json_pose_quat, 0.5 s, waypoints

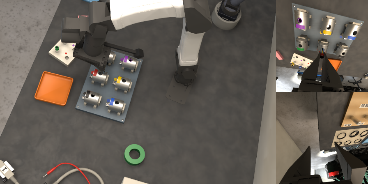R 352 -325 127, 37 19 -91, -30 95 8, 75. L 308 435 93, 7 1 -100, -12 99 0, 11. Camera 128 1020 1205, 4 -44 -89, -92 -37 14
{"right": {"position": [0.352, -0.325, 0.127], "rotation": [0.203, -0.143, 0.966, 0.070], "gripper": 0.075}, "left": {"position": [0.308, 0.435, 0.093], "rotation": [0.036, -0.061, 0.997, 0.002], "gripper": 0.011}}

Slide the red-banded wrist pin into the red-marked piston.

{"left": {"position": [0.311, 0.437, 0.090], "rotation": [0.045, -0.060, 0.997, 0.003], "gripper": 0.001}}
